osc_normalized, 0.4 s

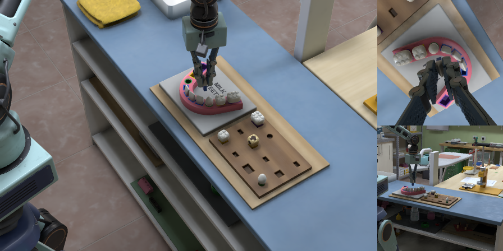R 564 -68 128, 0 0 -100, -83 56 0, 11. Base. Camera -233 -851 1239, 45 48 -76, 71 -70 -2

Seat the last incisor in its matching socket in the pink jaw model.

[-0.014, 0.339, -0.027, 0.004, 0.010, -0.276, 1.00, 0.000, 0.000, 0.000]
